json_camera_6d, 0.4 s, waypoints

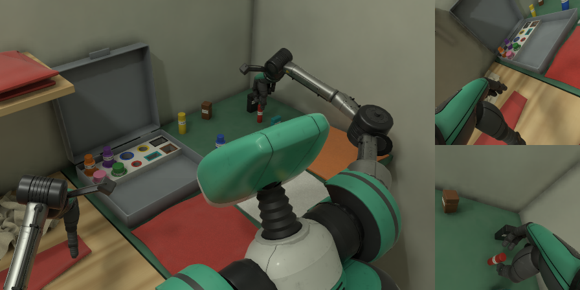R 147 -145 1476, -1 82 57, -20 -56 80, 33, tips 15 23 125, 24 71 125, 7 71 125, -10 40 66, -21 39 60. L -299 179 903, 0 83 56, 28 54 -80, 96, tips 15 12 123, 21 -106 124, 4 -106 125, -13 -107 122, -28 -104 102. Base. Camera 789, 0 -83 -56
{"right": {"position": [0.147, -0.145, 1.476], "rotation": [-0.981, 0.106, -0.165, -0.196, -0.561, 0.804], "gripper": 0.033, "thumb": [0.015, 0.023, 0.125], "index": [0.024, 0.071, 0.125], "middle": [0.007, 0.071, 0.125], "ring": [-0.010, 0.040, 0.066], "little": [-0.021, 0.039, 0.060]}, "left": {"position": [-0.299, 0.179, 0.903], "rotation": [0.960, -0.157, 0.230, 0.279, 0.536, -0.797], "gripper": 0.096, "thumb": [0.015, 0.012, 0.123], "index": [0.021, -0.106, 0.124], "middle": [0.004, -0.106, 0.125], "ring": [-0.013, -0.107, 0.122], "little": [-0.028, -0.104, 0.102]}, "base": [0.000, 0.000, 0.000]}

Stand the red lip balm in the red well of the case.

{"right": {"position": [0.147, -0.132, 1.485], "rotation": [-0.981, 0.106, -0.164, -0.195, -0.555, 0.809], "gripper": 0.033, "thumb": [0.015, 0.023, 0.125], "index": [0.024, 0.071, 0.125], "middle": [0.007, 0.071, 0.125], "ring": [-0.010, 0.040, 0.065], "little": [-0.021, 0.039, 0.060]}, "left": {"position": [-0.299, 0.179, 0.903], "rotation": [0.960, -0.157, 0.230, 0.279, 0.536, -0.797], "gripper": 0.096, "thumb": [0.015, 0.012, 0.123], "index": [0.021, -0.106, 0.124], "middle": [0.004, -0.106, 0.125], "ring": [-0.013, -0.107, 0.122], "little": [-0.028, -0.104, 0.102]}, "base": [0.000, 0.000, 0.000]}
